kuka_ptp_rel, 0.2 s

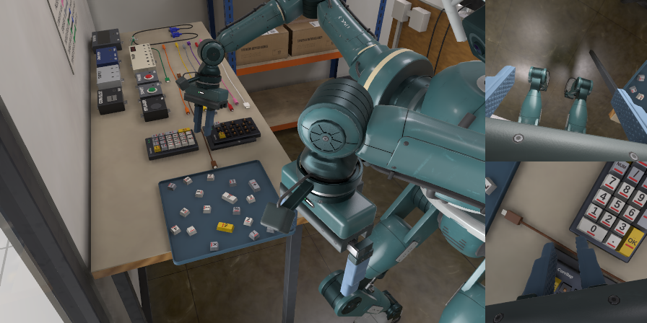R joints 16 116 -37 97 129 -54 136, 371 -544 860, 31 16 -94, 46 -89 0, 23. L joints 125 13 -102 71 -57 98 -123, 479 41 1047, 0 0 -100, 0 -100 0, 110. Torso joints 254. Base. Camera 714 264 1465, -38 -67 -64, -85 53 -4

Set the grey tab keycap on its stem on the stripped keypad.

R: PTP_REL {A1 -4.16, A2 -9.43, A3 12.94, A4 -5.33, A5 -6.07, A6 -11.36, A7 -10.11}
L: PTP_REL {A1 0.01, A2 -0.01, A3 -0.01, A4 0.12, A5 -0.01, A6 -0.06, A7 0.11}
